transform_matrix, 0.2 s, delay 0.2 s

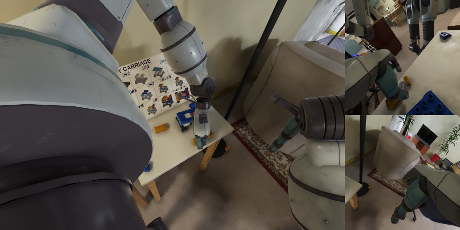R 597 74 1001, 0 0 -100, 100 0 0, 119, tips 21 -14 152, 30 130 154, 6 130 155. L 427 300 791, -2 -4 -100, 44 90 -4, 22, tips 24 -29 133, 25 -87 135, 9 -55 93. Base. Head 58 53. Camera 145 63 1454, 31 51 -80, 85 -52 0
right matrix: 0.001 1.000 0.000 0.597 1.000 -0.001 -0.002 0.074 -0.002 0.000 -1.000 1.001; gripper: 0.119; thumb: 0.021 -0.014 0.152; index: 0.030 0.130 0.154; middle: 0.006 0.130 0.155
left matrix: -0.899 0.437 -0.018 0.427 0.437 0.899 -0.038 0.300 0.000 -0.042 -0.999 0.791; gripper: 0.022; thumb: 0.024 -0.029 0.133; index: 0.025 -0.087 0.135; middle: 0.009 -0.055 0.093
base: 0.000 0.000 0.000
head: 1.021 0.930

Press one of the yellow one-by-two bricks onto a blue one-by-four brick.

right matrix: 0.001 1.000 -0.001 0.597 1.000 -0.001 0.000 0.074 0.000 -0.001 -1.000 1.001
left matrix: -0.898 0.440 -0.014 0.426 0.440 0.897 -0.047 0.300 -0.008 -0.049 -0.999 0.781
